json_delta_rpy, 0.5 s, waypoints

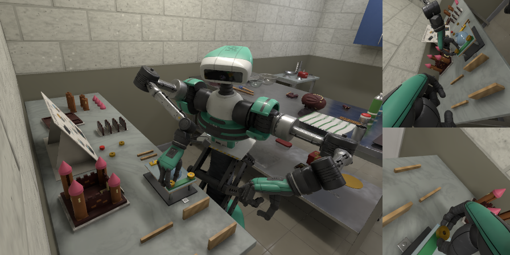R 492 48 93, -1 0 -100, 100 2 -1, 22, tips 16 29 124, 24 66 124, 6 66 124, -10 42 56, -22 41 51. L 518 366 188, 39 -13 -91, -4 99 -16, 16, tips 17 -26 107, 17 -69 108, 6 -44 74, -10 -40 66, -21 -39 60. Base. Camera 987 482 658, -72 -53 -45, -61 79 7

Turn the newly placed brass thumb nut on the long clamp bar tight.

{"right": {"position": {"x": 3.9, "y": 2.5, "z": 0.9}, "rotation": {"roll": 0.0, "pitch": -0.8, "yaw": -63.9}, "grip": 0.07, "thumb": {"thumb_x": -1.5, "thumb_y": 15.0, "thumb_z": -4.0}, "index": {"index_x": -1.1, "index_y": -4.6, "index_z": -1.1}, "middle": {"middle_x": -0.3, "middle_y": -5.3, "middle_z": -1.5}, "ring": {"ring_x": -1.0, "ring_y": 1.0, "ring_z": 0.0}, "little": {"little_x": 0.5, "little_y": -0.4, "little_z": 0.5}}, "left": {"position": {"x": 1.0, "y": -0.1, "z": -0.6}, "thumb": {"thumb_x": -0.1, "thumb_y": 0.8, "thumb_z": 0.1}, "index": {"index_x": -0.2, "index_y": 0.0, "index_z": -0.1}, "middle": {"middle_x": 0.0, "middle_y": 0.0, "middle_z": 0.1}, "ring": {"ring_x": -0.1, "ring_y": 0.2, "ring_z": -0.3}, "little": {"little_x": -0.4, "little_y": -0.4, "little_z": -0.6}}, "base": {"forward": -0.1, "left": 0.0, "turn_left": 0.0}}
